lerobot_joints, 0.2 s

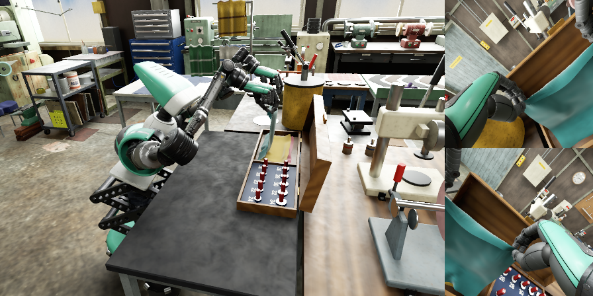R joints 145 37 -72 95 68 -94 52, 628 -114 227, 33 -3 -94, 95 2 32, 0, tips 17 43 122, 23 57 124, 6 55 124, -10 43 56, -22 42 51. L joints 136 32 -61 89 67 -90 39, 647 84 226, 32 -3 -95, -92 22 -32, 0, tips 16 -43 123, 23 -56 125, 6 -54 124, -10 -43 56, -22 -42 51. Torso joints 40. Base. Camera 624 -1121 606, -16 87 -47, 99 16 -3
{"right_j1.pos": 145.4, "right_j2.pos": 36.7, "right_j3.pos": -71.7, "right_j4.pos": 94.7, "right_j5.pos": 68.3, "right_j6.pos": -93.6, "right_j7.pos": 51.8, "right_grip.pos": 0, "right_thumb_x.pos": 16.7, "right_thumb_y.pos": 43.0, "right_thumb_z.pos": 121.7, "right_index_x.pos": 22.8, "right_index_y.pos": 57.3, "right_index_z.pos": 124.4, "right_middle_x.pos": 5.7, "right_middle_y.pos": 54.9, "right_middle_z.pos": 123.8, "right_ring_x.pos": -9.7, "right_ring_y.pos": 42.7, "right_ring_z.pos": 55.7, "right_little_x.pos": -22.0, "right_little_y.pos": 41.7, "right_little_z.pos": 50.6, "left_j1.pos": 136.2, "left_j2.pos": 31.9, "left_j3.pos": -61.0, "left_j4.pos": 89.2, "left_j5.pos": 66.5, "left_j6.pos": -90.3, "left_j7.pos": 39.1, "left_grip.pos": 0, "left_thumb_x.pos": 16.3, "left_thumb_y.pos": -43.1, "left_thumb_z.pos": 122.6, "left_index_x.pos": 23.0, "left_index_y.pos": -55.9, "left_index_z.pos": 125.0, "left_middle_x.pos": 6.1, "left_middle_y.pos": -54.3, "left_middle_z.pos": 123.9, "left_ring_x.pos": -10.0, "left_ring_y.pos": -42.9, "left_ring_z.pos": 55.9, "left_little_x.pos": -21.8, "left_little_y.pos": -41.5, "left_little_z.pos": 51.0, "t1.pos": 39.7, "forward.pos": 0.0, "left.pos": 0.0, "turn_left.pos": 0.0}

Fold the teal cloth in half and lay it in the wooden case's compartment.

{"right_j1.pos": 144.4, "right_j2.pos": 37.0, "right_j3.pos": -73.8, "right_j4.pos": 93.9, "right_j5.pos": 67.0, "right_j6.pos": -90.4, "right_j7.pos": 51.5, "right_grip.pos": 0, "right_thumb_x.pos": 16.7, "right_thumb_y.pos": 50.4, "right_thumb_z.pos": 118.8, "right_index_x.pos": 22.3, "right_index_y.pos": 52.6, "right_index_z.pos": 122.2, "right_middle_x.pos": 5.6, "right_middle_y.pos": 50.9, "right_middle_z.pos": 121.9, "right_ring_x.pos": -10.7, "right_ring_y.pos": 42.4, "right_ring_z.pos": 55.9, "right_little_x.pos": -21.5, "right_little_y.pos": 41.6, "right_little_z.pos": 50.6, "left_j1.pos": 134.6, "left_j2.pos": 31.5, "left_j3.pos": -62.0, "left_j4.pos": 88.1, "left_j5.pos": 64.8, "left_j6.pos": -87.6, "left_j7.pos": 38.5, "left_grip.pos": 0, "left_thumb_x.pos": 16.3, "left_thumb_y.pos": -53.2, "left_thumb_z.pos": 118.6, "left_index_x.pos": 22.0, "left_index_y.pos": -49.7, "left_index_z.pos": 122.9, "left_middle_x.pos": 5.8, "left_middle_y.pos": -49.3, "left_middle_z.pos": 121.6, "left_ring_x.pos": -10.4, "left_ring_y.pos": -42.6, "left_ring_z.pos": 55.8, "left_little_x.pos": -21.4, "left_little_y.pos": -41.5, "left_little_z.pos": 51.0, "t1.pos": 39.5, "forward.pos": 0.0, "left.pos": -0.2, "turn_left.pos": 0.0}
